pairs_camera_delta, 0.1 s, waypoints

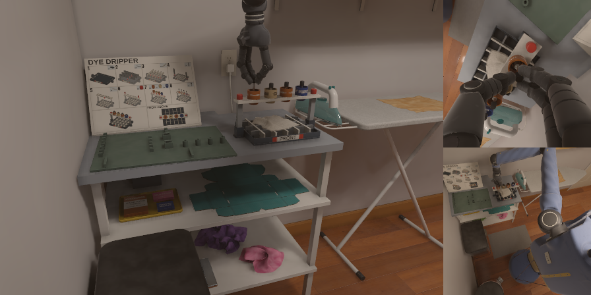R 116 -242 1040, 7 85 53, -73 -32 61, 1, tips 0 -14 176, 15 11 177, -15 10 177. Base. Camera 402, 0 -92 -39

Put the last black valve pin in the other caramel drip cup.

position x=+0 y=+7 z=+4 rotation rx=+0.0 ry=+0.4 rz=-0.9 grip=-1 thumb thumb_x=+0 thumb_y=+5 thumb_z=-2 index index_x=+0 index_y=-5 index_z=-2 middle middle_x=+0 middle_y=-4 middle_z=-2 | base forward=+0 left=+0 turn_left=+0.0
